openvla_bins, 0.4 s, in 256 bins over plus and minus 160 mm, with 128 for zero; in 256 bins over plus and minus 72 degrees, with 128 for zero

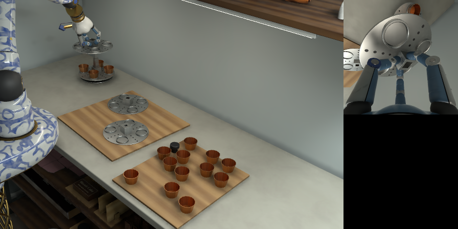R -370 -329 1888, 18 56 81, 42 -79 45, 21, tips 0 -8 143, 22 10 145, -21 10 145. Base. Camera 917, 4 -86 -50

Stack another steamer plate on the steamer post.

118 86 188 127 151 141 12 128 127 129 128 129 128 128 129 129 128 128 128
